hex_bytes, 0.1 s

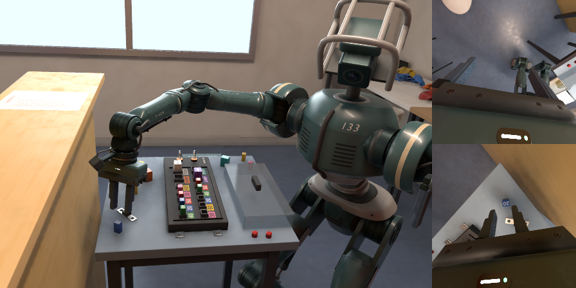R -206 545 793, -6 99 -16, -94 0 34, 32. L 411 359 483, 0 100 0, -66 0 75, 110. Base. Camera 620, 3 41 91, 100 -6 0

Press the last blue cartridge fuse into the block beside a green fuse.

8078098467F181D842B66800800800800800800000800800800
